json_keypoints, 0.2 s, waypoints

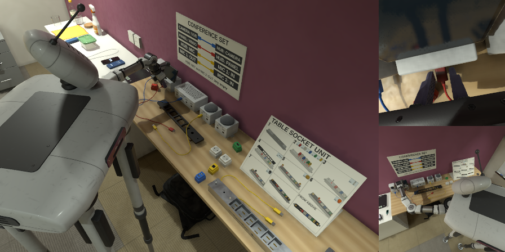R 932 -87 42, 24 -23 -94, -69 -73 0, 27. Base. Camera -460 -492 1007, 72 12 -68, 16 -99 0
{"arm": {"points": [903.1, -59.6, 155.7, 948.1, -69.5, 42.5, 915.8, -103.8, 42.4]}, "base": [0.0, 0.0, 0.000]}

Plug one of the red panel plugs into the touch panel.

{"arm": {"points": [903.6, -61.1, 155.8, 950.8, -68.7, 42.6, 914.1, -107.3, 42.4]}, "base": [0.5, 0.2, 0.000]}
